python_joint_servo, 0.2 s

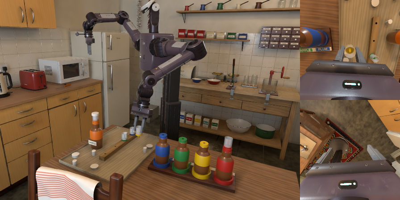R joints -26 142 29 92 -79 45 123, 487 -337 495, 0 0 -100, 0 -100 0, 110. L joints 77 106 -110 117 -46 -23 -47, 312 505 159, 23 19 -96, 64 -77 1, 33. Torso joints 846. Base. Camera 613 1502 646, -33 -90 -29, -94 33 3
right.servo_j([-0.447, 2.485, 0.514, 1.614, -1.373, 0.788, 2.144])
right.gripper.move(0.110)
left.servo_j([1.337, 1.855, -1.912, 2.043, -0.801, -0.398, -0.816])
left.gripper.move(0.033)
torso.move(0.846)
base.move(0.000, 0.000, 0.000)

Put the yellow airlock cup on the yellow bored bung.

right.servo_j([-0.448, 2.485, 0.514, 1.614, -1.373, 0.788, 2.144])
left.servo_j([1.312, 1.999, -1.879, 2.071, -0.822, -0.363, -0.804])
left.gripper.move(0.025)
